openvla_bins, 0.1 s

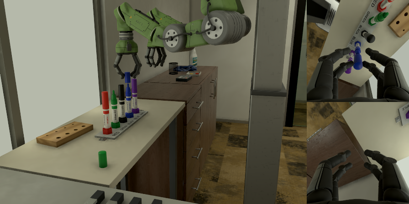R 15 -210 1559, 2 97 26, -76 19 -63, 31, tips 19 -24 147, 18 24 146, -18 23 147, -18 -23 146. L -110 -118 1219, 2 97 25, -98 7 -18, 35, tips 19 26 147, 18 -25 147, -18 -18 144, -18 19 144. Base. Camera 398, -2 -97 -25

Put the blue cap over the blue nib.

128 128 128 128 128 128 63 128 128 128 128 128 128 128 128 128 128 128 128 128 132 129 128 128 129 70 128 128 128 128 128 128 128 128 128 128 128 128 128 128 128
